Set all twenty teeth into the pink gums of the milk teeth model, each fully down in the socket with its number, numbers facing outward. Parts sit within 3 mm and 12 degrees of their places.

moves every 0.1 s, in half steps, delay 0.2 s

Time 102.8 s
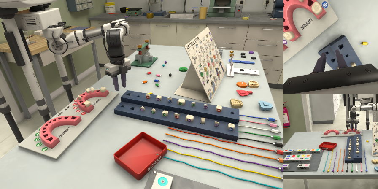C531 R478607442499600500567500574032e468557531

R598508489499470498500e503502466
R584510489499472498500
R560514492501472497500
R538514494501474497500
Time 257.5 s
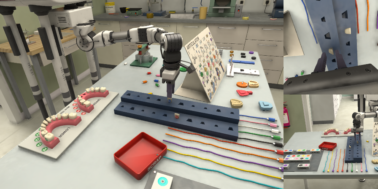C531 R528611428500600500461500408029e506565515

R500526500
R498516501
R499510498
hold
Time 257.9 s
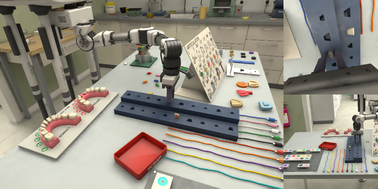C531 R528617428500600500461500408029e507566515

R500500500
R498498501500500500471
hold
R500500500
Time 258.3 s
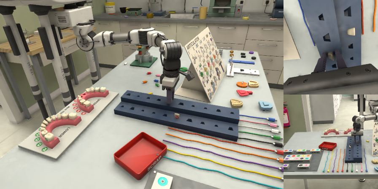C531 R528618428500600500461500408029e507567515

hold
hold
hold
hold
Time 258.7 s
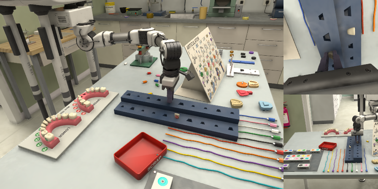C531 R528618428500600500461500408015e507567515

hold
R500496500
R500492500
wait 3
R500484500
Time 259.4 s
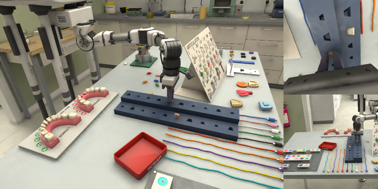C531 R528617428500600500461500408015e507566515

R498468501500502500500
R489448502500512500500
R478440506500524500500
R453446514500534500500e500470523
R427462522500538500500e502478531
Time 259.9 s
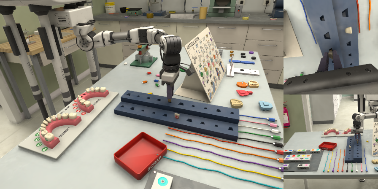C531 R527609428500600500456500410015e506562516

R410478525501540502500e503490533
R407492527501540502500e504502530
R407500527501538502500e503500528
R405500528501538502500e503502524
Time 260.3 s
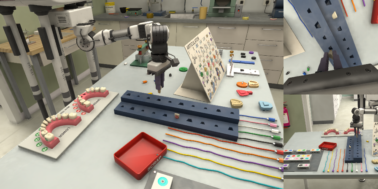C531 R512602433501600500433500425015e507560523

R405500528501540502500e502504520
R404500527501540502500e502506511
R404502527501540502500e499488510
R404500527501540502500e496470509
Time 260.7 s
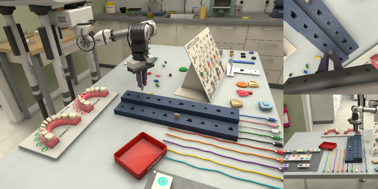C531 R492602439501600500415501447015e507560527

R405500528501538502500e496472505
R405500528501538502500e499492494
R406502526499540503500e499500487
R406500526498540501500e497498479
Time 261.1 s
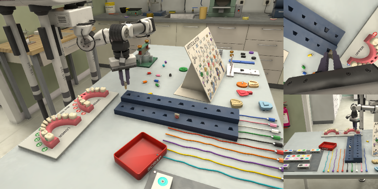C531 R472602445500600500404501472015e507556527

R406500526500538500500e497498472
R404500527500538500500e496500463
R406500526501540502500e494500455
R407504527501540502500e489494451
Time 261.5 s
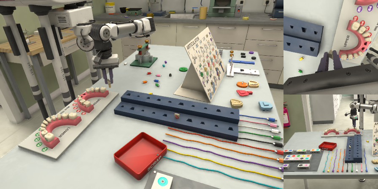C531 R453602450501600499400501500015e506555521

R409510526501540502500
R410516525500538500500
R423522520501538502500
R440526517501540502500e487512450
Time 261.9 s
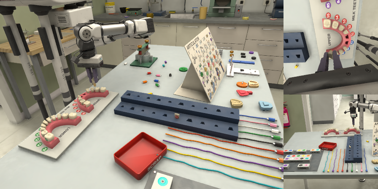C531 R434604456500600500404500529015e504555510

R459524513501540502500e490514464
R474518506500536500500e494512474
R488510503500522500500
hold
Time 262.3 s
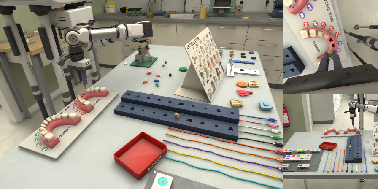C531 R422608460500600500416500554015e502557501

hold
R500498500500500500500
R499502498
R498512497
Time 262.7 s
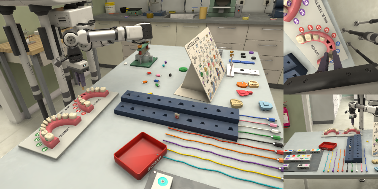C531 R421609460500600500420500560015e502558501

R496524498
R497528499
R500528500
R500526500
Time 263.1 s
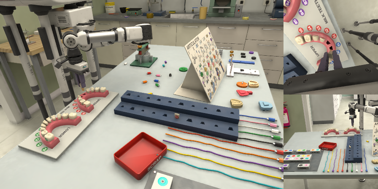C531 R421612459500600500420500560015e501560500

R500526500
R500524500
R500524500e500504500
R500524500
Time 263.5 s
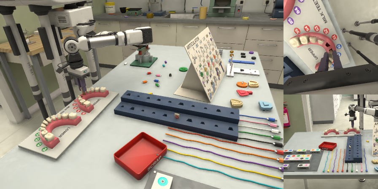C531 R421618459500600500420500560015e502563499

R500522500
hold
hold
R500504500
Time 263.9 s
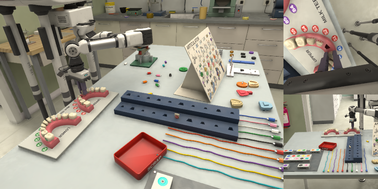C531 R421621459500600500420500560015e502563499

R500500500500500500510
R500500500500500500509
hold
hold
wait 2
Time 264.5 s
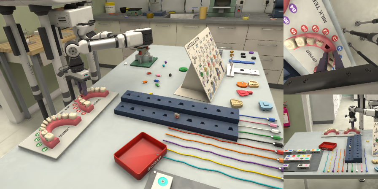C531 R421621459500600500420500560025e502563499

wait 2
R500484500
R502466499500498500505
R511446496500488500500
R526438489500478500500
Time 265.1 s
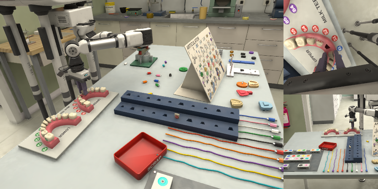C531 R421619459500600500420500560024e502562500

R555448475500470500500e512476544
R581466464500464500500e515484556
R596484457500460500500e516496558
R599494455500460500500e513504550
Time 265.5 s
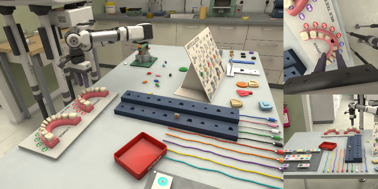C531 R429608456500600500411500545029e504558508

R598500454500460500500e509504539
R598502454500460500500e506502529
R599502455499460498500e503502521
R599500455499460498500e502500515
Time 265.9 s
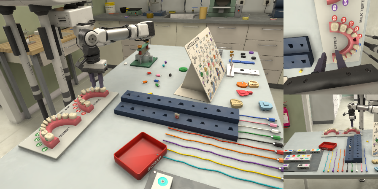C531 R449607446499600500402499518029e506558516

R599500455499462498500e501496509
R598500454499462498500e499496498
R596500455499460498500e499498494
R596500455500460500500e497500483
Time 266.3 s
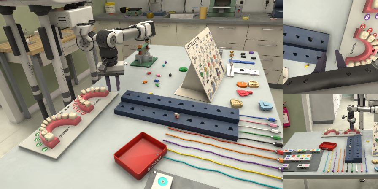C531 R469607437500600500401500490029e506558518

R598500454500460500500e496500477
R598500454499462498500e496502477
R596500455499462498500e493500469
R596502455499460498500e491496461
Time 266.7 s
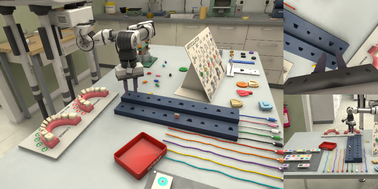C531 R490607427499600500408499462029e505558514

R596502455499460498500
R595504453499462498500
R594514454500462500500
R590526456500460500500e478512436
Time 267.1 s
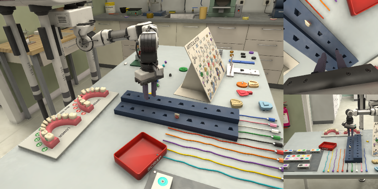C531 R510607418500600500422500438029e503559506

R577534461499460498500
R562534468501460497500
R544530476501462497500
R528524484499464498500
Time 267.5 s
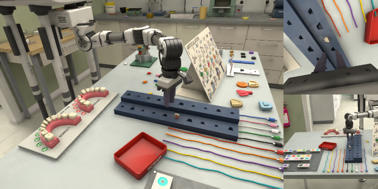C531 R528612409499600500442500418029e499562493

R511512491499476498500
R502504496
hold
hold
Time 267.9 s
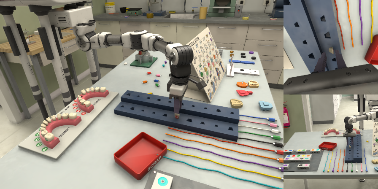C531 R533616407500600500461500408029e497564489

hold
R499514498500508500500
R499528498500514500500
R500536500
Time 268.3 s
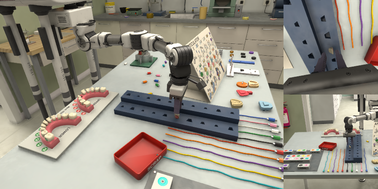C531 R533617407500600500459500409029e497565489

R500532500
R500524500
R500518500e500502504
R500510500
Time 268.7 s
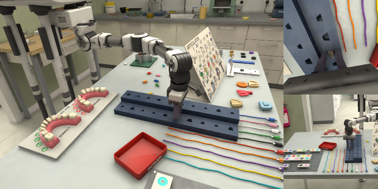C531 R533623406500600500455500410029e497568489

hold
hold
R500500500500500500471
hold
hold
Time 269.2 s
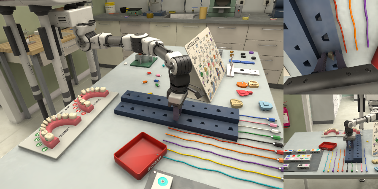C531 R533625406500600500456500410029e497568489

hold
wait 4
R500496500
R500492500
hold
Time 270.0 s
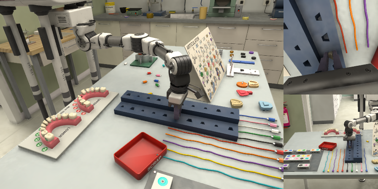C531 R533625407500600500456500410015e497568489

hold
hold
R500484500
R500466500500502500500
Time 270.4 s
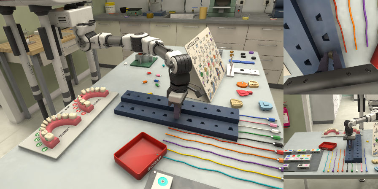C531 R533624407500600500455500410015e497567489

R496442500500510500500
R487428505500516500500
R463422515500522500500e510458536
R437430528500526500500e520458553
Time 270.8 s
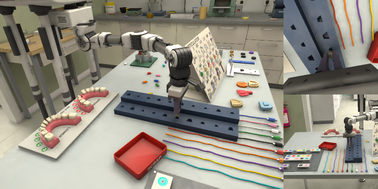C531 R532613407500600500450500413015e497563490

R416454536501526502500e523472566
R404478538501526502500e522484564
R399496541501528502500e520494560
R397498542501528502500e515494554
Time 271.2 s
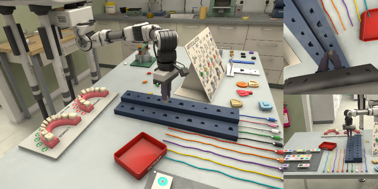C531 R516603413501600500435500424015e502556502

R395500543501526502500e512498544
R394502542501526502500e510500536
R394502542501526502500e507502528
R396502541501528502500e505498525
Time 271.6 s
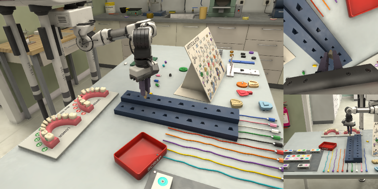C531 R495603422501600500422501438015e504555511

R396502541501528502500e503498517
R394500542501526502500e502502508
R394500542501526502500e502502503
R397500542501526502500e498494497
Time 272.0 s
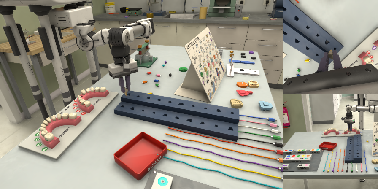C531 R473603431501600500411501454015e505555515

R396502541501526502500e497492490
R394500542501528502500e496496481
R394500542499528503500e493500472
R394502542501528502500e490496464
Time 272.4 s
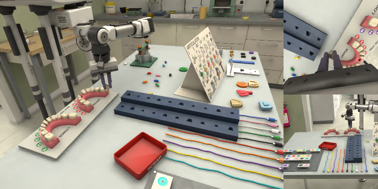C531 R452603440501600500404501472015e504553513

R396506541500526500500e485492455
R400510539500526500500e481492448
R411518534501526502500e481498448
R426524528501528502500
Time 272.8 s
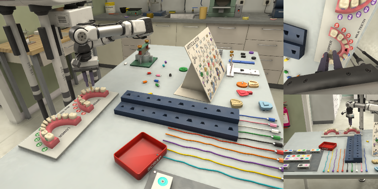C531 R431604449501600500400501491015e501552504

R448526522501526502500
R468522512498524501500
R485512506500516500500
hold
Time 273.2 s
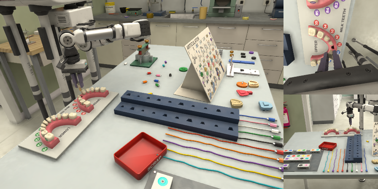C531 R419609453500600500400500510015e499554496

hold
hold
R499512498
R499526498
R500532500
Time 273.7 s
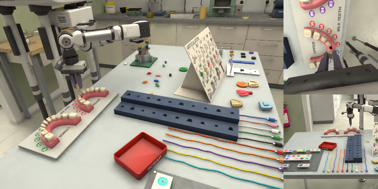C531 R419609454500600500401500513015e498555495

R502530499e503508501
R502526499
R500524500
R500524500
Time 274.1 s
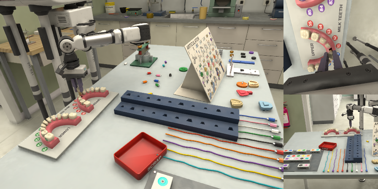C531 R419616453500600500401500513015e499557495

R500524500
R500522500
R500520500
R500514500
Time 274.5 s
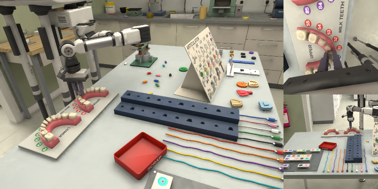C531 R419620453500600500401500513015e499560494

hold
hold
R500502500
R500500500500500500510
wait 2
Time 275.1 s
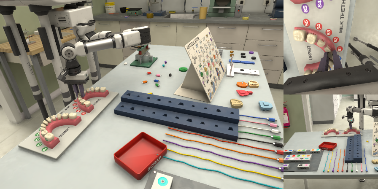C531 R419622453500600500401500513015e499560494

hold
hold
hold
R500484500
R500466500501500502540
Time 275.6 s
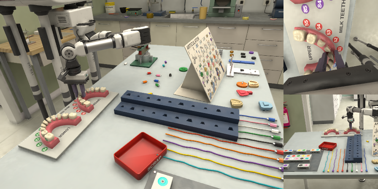C531 R419622453501600500401500513025e499560494

R500444500498500501540e498472508
R500424500500500500540e499460510
R498406501500500500540e492452507
R498396501500500500528e493454509
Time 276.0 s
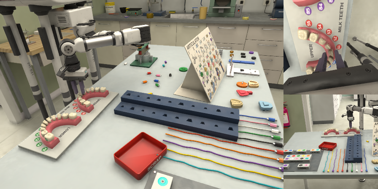C531 R419613454500600500401500513034e499555495

R499402503e491456508
R499416503e491464505
R500442504e493474504
R500466507e496484505
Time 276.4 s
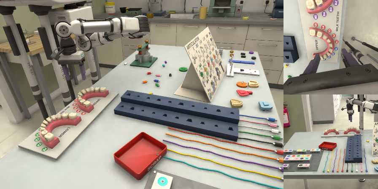C531 R418593454500600499401500513070e497546497

R501484506
hold
hold
hold
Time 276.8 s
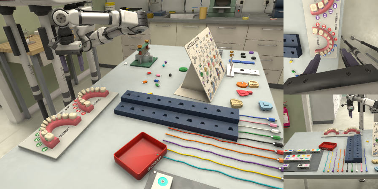C531 R419586455500600499401500513070e496544498

hold
hold
hold
hold
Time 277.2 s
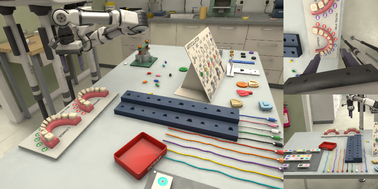C531 R419587455500600500401500513070e496544498

hold
hold
hold
hold
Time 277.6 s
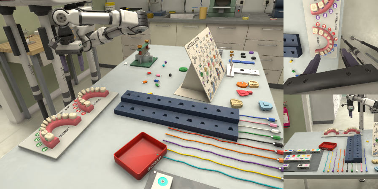C531 R419587455500600500401500513070e496544498

done
